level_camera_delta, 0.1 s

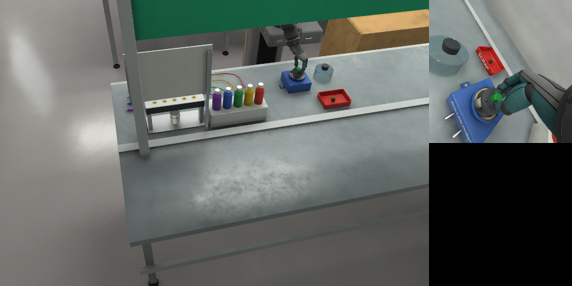R 426 1153 1522, 0 100 0, 57 0 -82, 11, tips 13 27 104, 19 51 105, 4 50 104. Base. Camera 1249, 3 74 67, 100 -3 0

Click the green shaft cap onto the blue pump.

R499496501501500500489t501525489i499486494m500488494 B500500500
